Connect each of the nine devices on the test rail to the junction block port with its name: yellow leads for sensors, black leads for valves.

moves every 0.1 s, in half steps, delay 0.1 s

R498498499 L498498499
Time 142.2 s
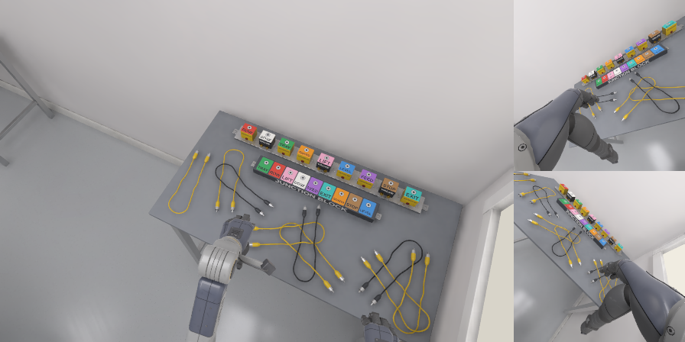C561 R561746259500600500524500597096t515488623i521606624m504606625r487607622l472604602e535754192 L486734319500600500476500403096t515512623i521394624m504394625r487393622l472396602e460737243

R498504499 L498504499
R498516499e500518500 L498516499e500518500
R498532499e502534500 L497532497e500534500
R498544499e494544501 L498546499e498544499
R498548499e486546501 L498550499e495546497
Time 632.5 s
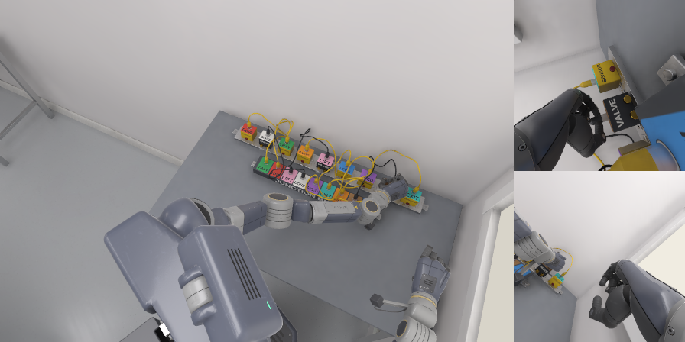C561 R610748312542574552522436573011t518528607i517565608m506544574r490540566l478539560e552768209 L616789398513541590401506511001t516464605i518442608m506455563r490457555l478458550e508748350

L491516498
L492506500
L492500500
L492494502
L494492500t504477485i506524482
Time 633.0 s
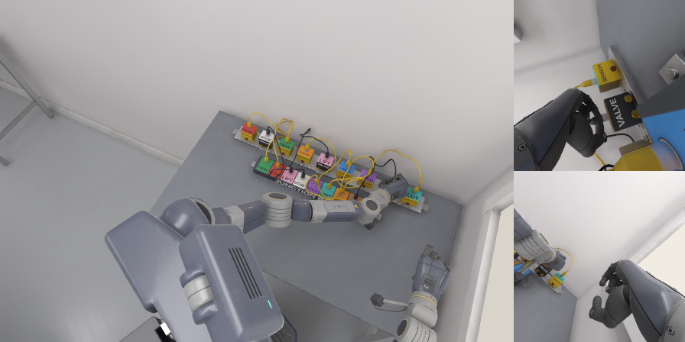C561 R611748312542574552522436574011t518528607i517565608m506544574r490540566l478539560e552768208 L616789398513542590401506511001t517465605i518442608m506455563r490457555l478458550e507749351

hold
L494494500
hold
hold
Lt501487493i503514492
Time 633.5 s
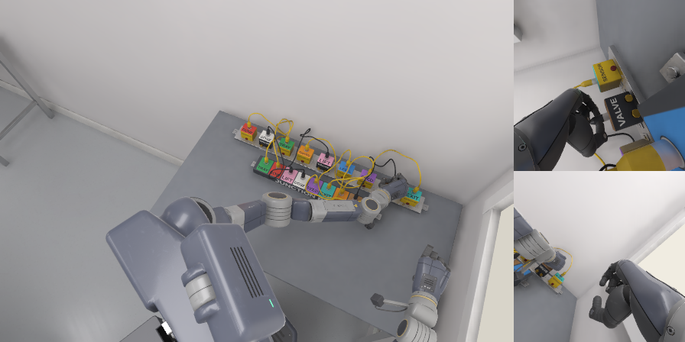C561 R611748312542574552522436574011t518528607i517565608m506544574r490540566l478539560e552768208 L616788398512542590401505511001t518465605i518442608m506455563r490457555l478458550e507749351

Lt499500500i500501500
Lt500502500i500499500
Lt500503500i500498499
Lt500504500i500498499
Lt500505500i500495499m500501503r500501502l500501501
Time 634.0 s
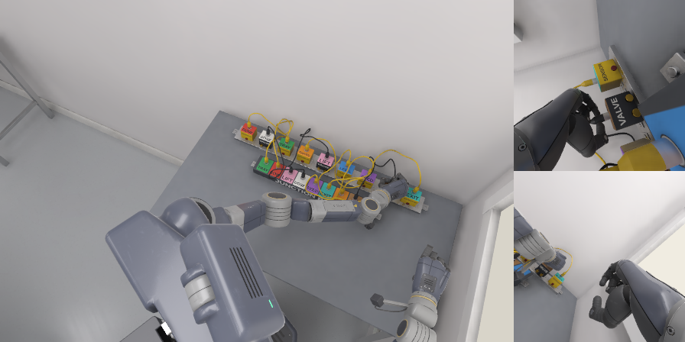C561 R611748312542574552522436573011t518528607i517565608m506544574r490540566l478539560e552768208 L615788398512541590401505511007t518468606i518438609m506455563r490457555l478458550e507749351

Lt500503500i499495499m500501506r500503504l501502505
Lm500500506r500501504l500501504
L498498499t500500501i500499500m500500506r500501507l500500504
L497494497i500501500m500501505r500501505l501501504
L496486491m500501504r500501505
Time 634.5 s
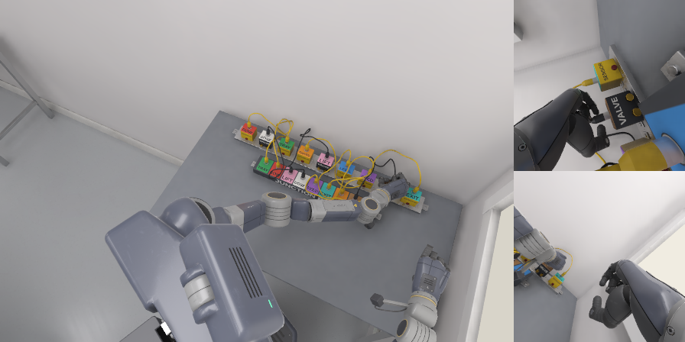C561 R611748312542574552522436574011t518528607i517565608m506544574r490540566l478539560e552768208 L615787398512542590401505511011t518471606i517434608m506456572r490459563l478460556e507749351

L494474485r500500502l501501503
L492462475r500500502
L491452465m500500501
L491444455
L490438445e499500504
